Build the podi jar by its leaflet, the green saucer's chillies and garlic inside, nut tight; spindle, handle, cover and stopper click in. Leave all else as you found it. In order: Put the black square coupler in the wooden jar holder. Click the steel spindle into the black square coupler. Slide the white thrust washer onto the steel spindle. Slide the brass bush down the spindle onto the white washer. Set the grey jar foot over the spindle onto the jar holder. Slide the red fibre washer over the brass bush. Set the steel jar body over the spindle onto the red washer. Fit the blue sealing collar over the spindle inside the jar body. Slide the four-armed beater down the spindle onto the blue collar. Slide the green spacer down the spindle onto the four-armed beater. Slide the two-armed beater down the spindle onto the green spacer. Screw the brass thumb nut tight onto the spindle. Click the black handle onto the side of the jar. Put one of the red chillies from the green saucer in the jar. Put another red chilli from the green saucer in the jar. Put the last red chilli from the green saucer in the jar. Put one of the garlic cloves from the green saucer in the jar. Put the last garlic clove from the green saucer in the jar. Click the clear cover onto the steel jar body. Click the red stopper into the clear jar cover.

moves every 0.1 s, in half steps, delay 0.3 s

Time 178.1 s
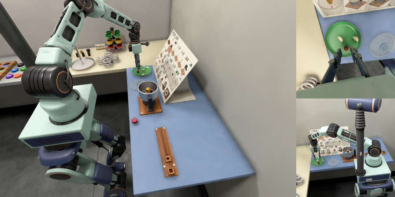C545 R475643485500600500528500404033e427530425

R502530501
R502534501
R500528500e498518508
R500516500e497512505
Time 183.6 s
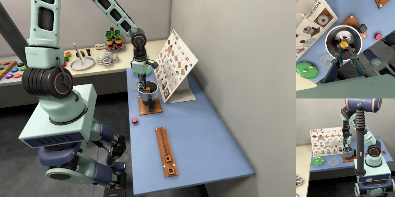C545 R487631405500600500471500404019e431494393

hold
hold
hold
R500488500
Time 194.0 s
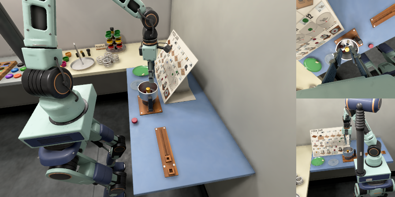C545 R500609402501600500485500401030e430489384

R479538589500468500500
R480542590500466500500e501532550
R477544593502464501500e501536552
R478542591502466501500
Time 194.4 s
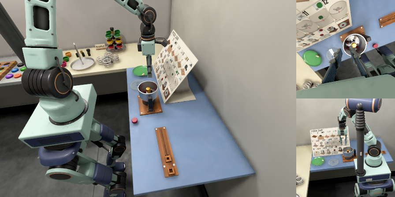C545 R497612418500600500504500400030e430493391

R478542591502466499500
R478542591502466499500
R478542591502466501500
R478542591502466501500
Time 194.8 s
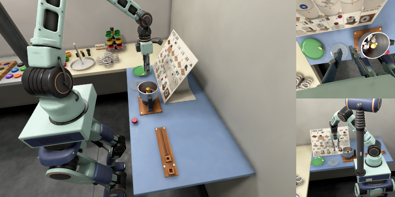C545 R492621438500600499530499405030e431502403

R479544589502466501500
R480546586502466499500e503556544
R484544570502472499500
R486542554502478501500
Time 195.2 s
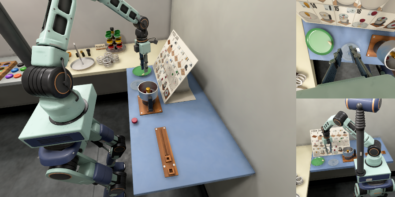C545 R487631458499600499554500416030e433513412

R494534531502486501500
R498524514
R501512504502498499500
hold
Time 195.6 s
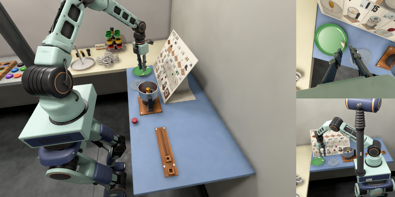C545 R483641472499600499569500428030e434523419

hold
hold
R498506501500498500500
R495514503
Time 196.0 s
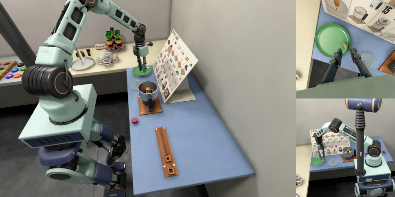C545 R483643473500600500571500429030e434524420

R497524503500498500500
R498528501500498500500
R500524500
R499514502
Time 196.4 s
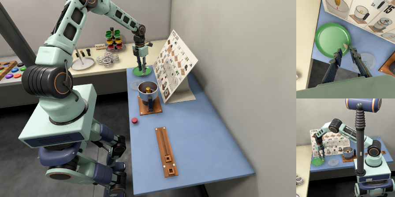C545 R483645474500600500571500430030e434525421

R497506505
R492502506
R490500508
R492500506
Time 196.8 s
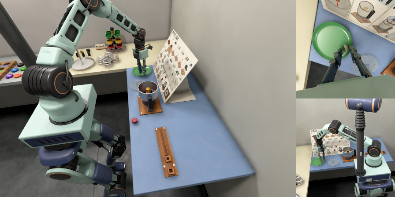C545 R482649474500600500572500431030e435527422

R494504507
R494506507
R492508506
R493508504
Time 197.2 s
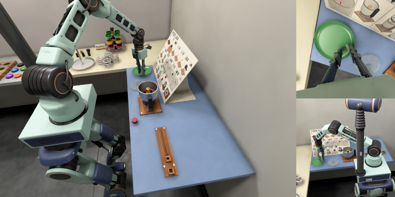C545 R481650476500600500572500431030e434528422

hold
hold
R500504500
hold
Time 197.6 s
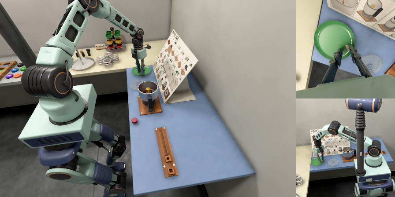C545 R479650477500600500572500430030e433528423

hold
R500498500
R502494501500500500491
R508492508
R512496516
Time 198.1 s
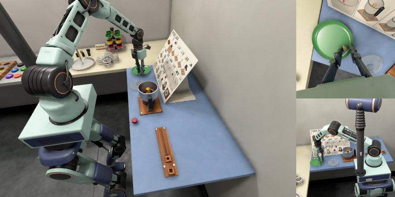C545 R479650477500600500572500431030e433528423

R509504513
R503508505
R500508500
R500508500
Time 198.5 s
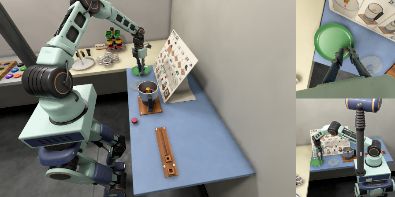C545 R481650479500600500572500431021e434530423

R500506500
hold
hold
R500500500500500500492
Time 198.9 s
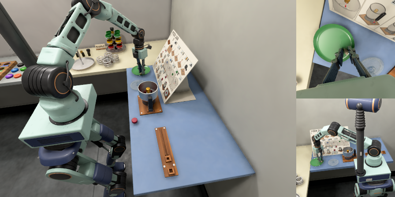C545 R481651479500600500572500431021e435531424

hold
hold
hold
hold
hold
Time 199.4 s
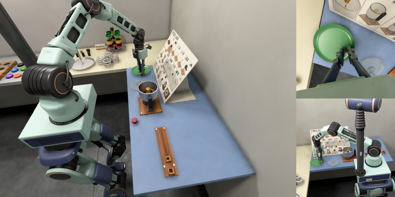C545 R481651479500600500572500431014e435531424

R500488500
R500474500
R501452498500502500500
R501436490500508500500
R503428466500520500500e480446474
R506432437500530500500e476436465
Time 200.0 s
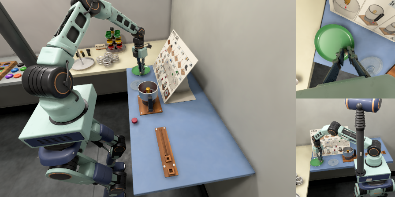C545 R481649479500600500572500431014e434530423

R508442415500534500500e478430457
R507456403499536502500e483436454
R507468396498538501500
R509472397498536501500
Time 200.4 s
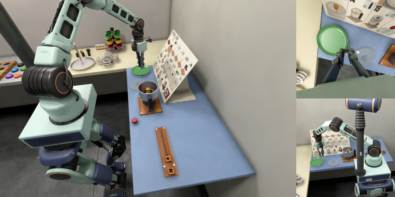C545 R482632469500600501559500419014e429514414

R509474397498536501500
R509474395498536499500
R509474395498536499500
R509474397498536501500e490464452
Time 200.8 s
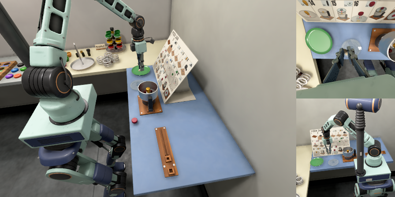C545 R483626450500600501538501407014e427504406

R509476395498536501500e489468454
R508478399498536499500
R507486409498532499500
R507498425498524501500
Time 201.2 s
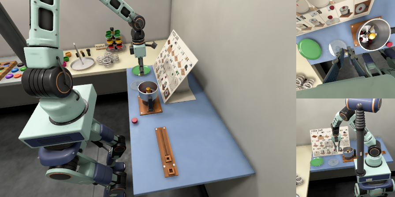C545 R485620427500600501511501401014e426494394

R506510452498516501500
R501516480498508499500
R500512494
hold
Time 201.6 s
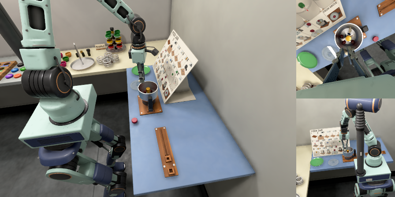C545 R487617405500600501486501401014e426488384

hold
hold
R502510499
R502522499
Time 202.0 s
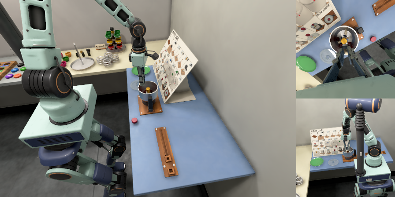C545 R487619404500600500483500401014e426489384

R500538500
R500550500
R500550500
R500542500
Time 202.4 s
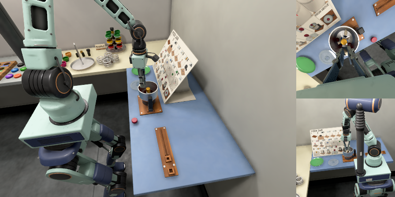C545 R487624404500600500484500401014e428491388

R500530500
R500518500500500500506
R500508500
hold
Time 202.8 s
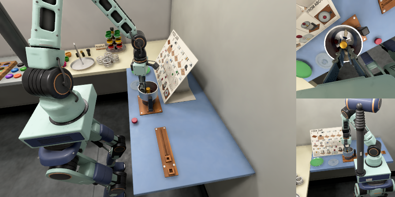C545 R487633404500600500483500401014e433495393

R500500500
hold
hold
hold
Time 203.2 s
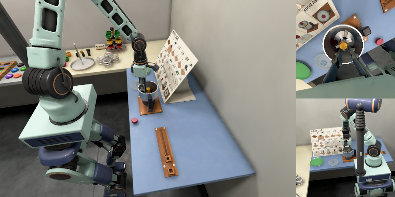C545 R487634404500600500484500401020e434495393

R500488500e490496497
R500472500e482488491
R500448500e473476476
R500428500e465468460
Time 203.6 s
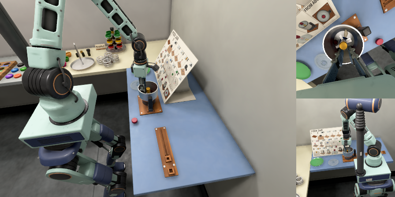C545 R487634404500600500484500401020e434495393

R499414504e461466451
R496410514500500500536e462470449
R486422544500498500500e465482468
R478440575
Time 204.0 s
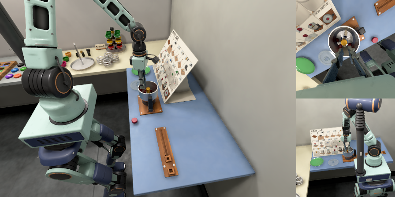C545 R487619404500600500484500401020e426488385

R473460596
R471482602498498501500
R472504598
R475530588502498501500
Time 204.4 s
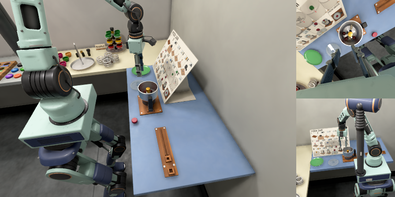C545 R484606416500600500484501401053e420486380

R479558571e496538563
R484582554502498501500e501546566
R490600539e510550563
R493604525502498501500
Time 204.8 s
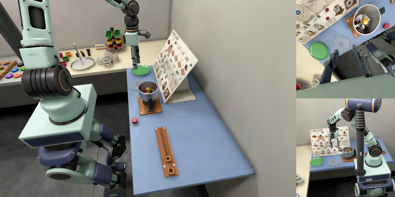C545 R478611437500600499486499401056e417494395

R496594514
R498582506502498499500
R499558502
R501536498
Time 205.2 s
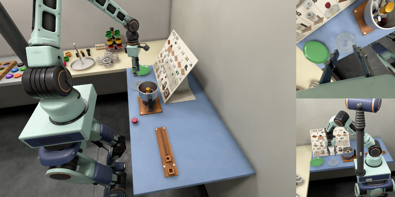C545 R476632444499600499487499401056e420505408

R501514498
hold
hold
hold
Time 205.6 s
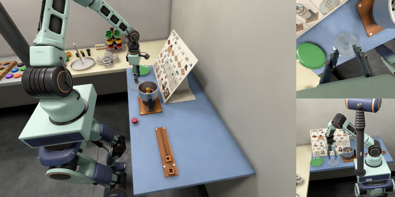C545 R476641444500600500488500401056e423509411

hold
R502510499
R502522499
R501532498
R498538499
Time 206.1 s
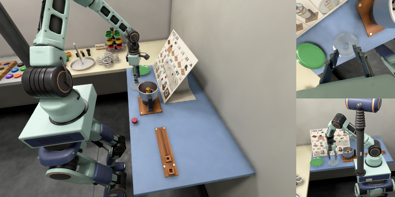C545 R476642444500600500488500401056e423509411

R500530500
R502518501
R500508500
hold
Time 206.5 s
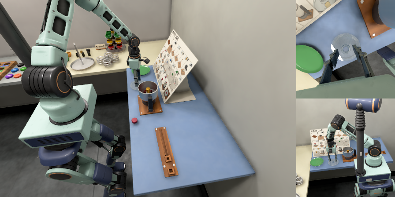C545 R476649443500600500488500401056e425512414

hold
R500500500500500500474
hold
hold
hold
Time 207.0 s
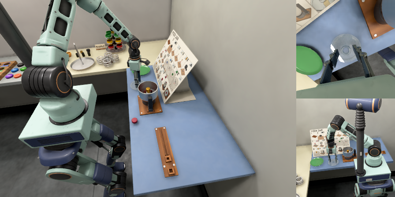C545 R476650444500600500488500401056e426514415

hold
hold
hold
R500500500500500500495
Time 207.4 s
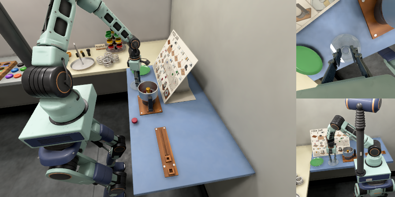C545 R476650444500600500488500401034e426514415

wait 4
R500490500e490496499
R500476500
R499456498
R501438496
R504420493
R505408487
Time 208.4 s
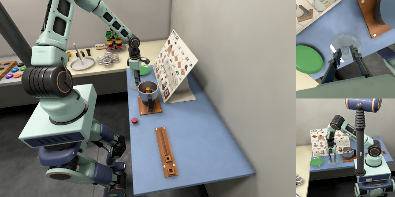C545 R476647444500600500488500401034e424511413

R510404478
R515408467e484456450
R520426454
R526444441
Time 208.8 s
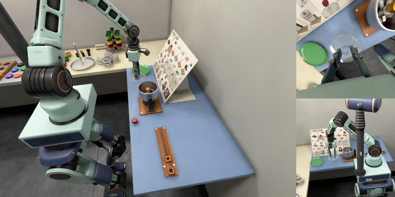C545 R477631442500600501488501401034e421503406

R533470430
R535492420
R539508415
R539514413
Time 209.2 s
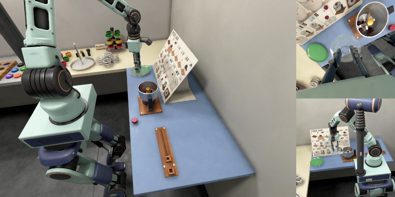C545 R482613430500600501488501401034e421492392

R535514422
R529514435e519500492
R520510456e513502499
R511506474
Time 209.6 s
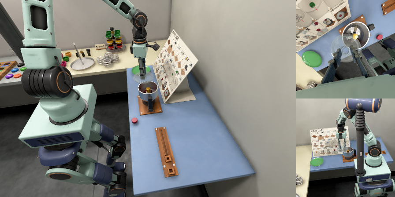C545 R490615412500600501488501401034e427489386

R505502489
R501500498
hold
hold
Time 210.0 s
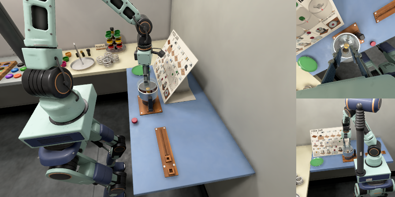C545 R494617403500600500488500401034e429490386

R501508498
R501516498
R502522501
R502522501
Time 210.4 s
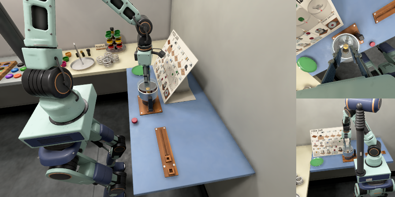C545 R494617403500600500488500401034e429490386

R501520498
R498520499
R498526499
R500532500
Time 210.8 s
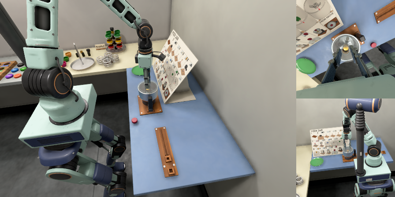C545 R494622403500600500488500401034e432491388

hold
R498530499
hold
hold
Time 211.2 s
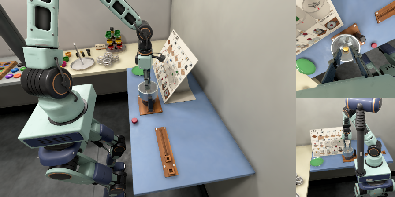C545 R494622403500600500488500401034e432492389

hold
hold
hold
hold
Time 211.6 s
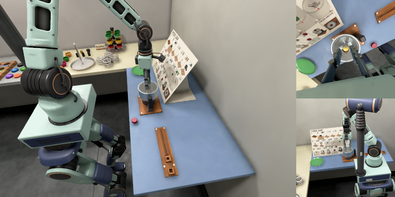C545 R494622403500600500488500401034e432492389

hold
hold
R498522499
R498514499
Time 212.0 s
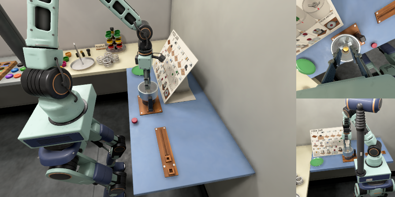C545 R494622403500600500488500401034e432492389

R498506499
R498498499
R498496499
hold
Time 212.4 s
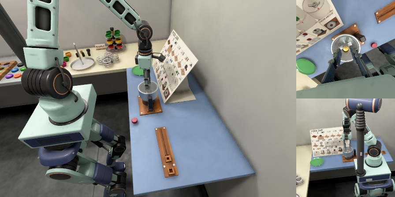C545 R494622403500600500488500401034e432492388

hold
hold
hold
hold
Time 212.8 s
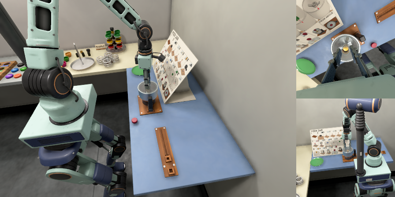C545 R494622403500600500488500401034e431491388

hold
R500502500
R500504500500500500513
hold
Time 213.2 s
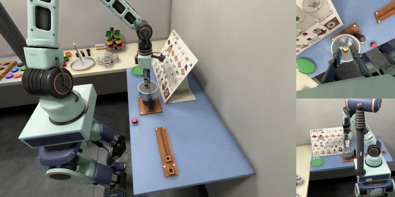C545 R494622403500600500488500401034e431491388

hold
hold
hold
hold
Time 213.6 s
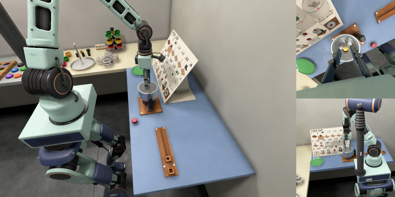C545 R494622403500600500488500401047e432491388

hold
hold
R501502498
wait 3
R500494500
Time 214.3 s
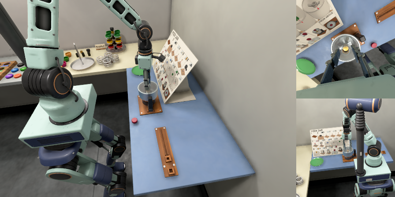C545 R494622403500600500488500401047e432491388

R500486500
R500470500
R500454500
R500448500e478484475
R500452500
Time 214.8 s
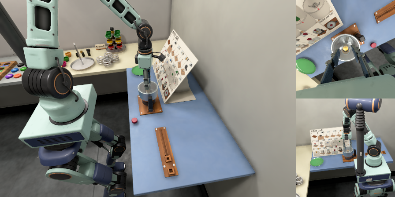C545 R494620402500600500488500401048e430490386

R500466500
R500478500
hold
hold
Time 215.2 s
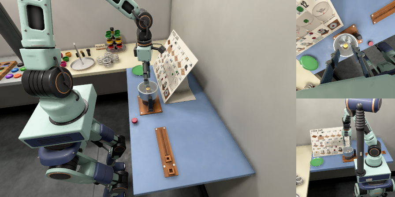C545 R494609403500600500488500401048e426487380

hold
B496498500
B486491501
B476484503
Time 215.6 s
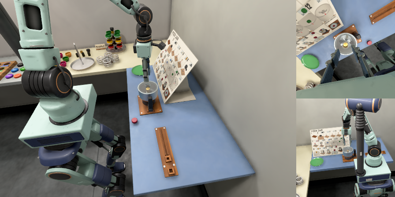C545 R494607403500600500488500401047e426486380

B471480503
B475484502
B486491501
hold
